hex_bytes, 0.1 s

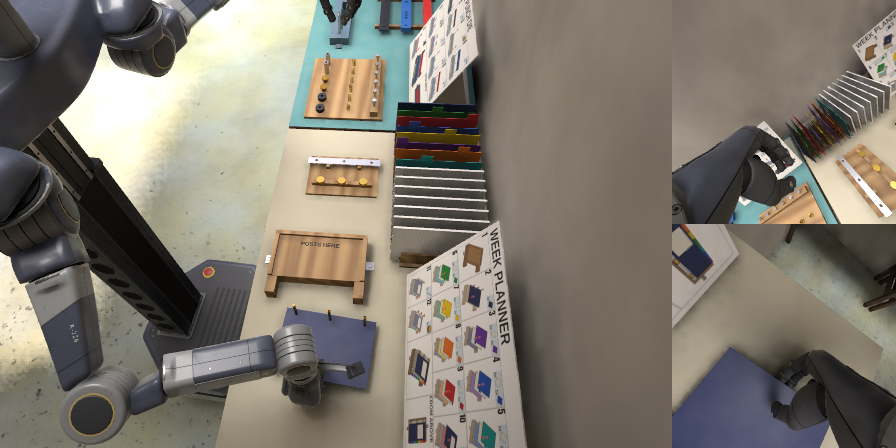R -79 933 233, 12 82 56, -16 58 -80, 18, tips 15 31 125, 23 65 126, 6 62 126, -10 40 66, -21 39 60. L -19 541 905, 0 100 0, -99 0 15, 12, tips 15 -33 124, 23 -61 126, 7 -60 125, -10 -40 66, -21 -39 60. Base. Camera 956, -4 84 55, 100 5 0

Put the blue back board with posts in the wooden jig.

8017FE7F08268027FEE058018128008008008008007EE7FC800800800800800800800800800800800800DEC800800800800800800800800800800800800800800800800800800
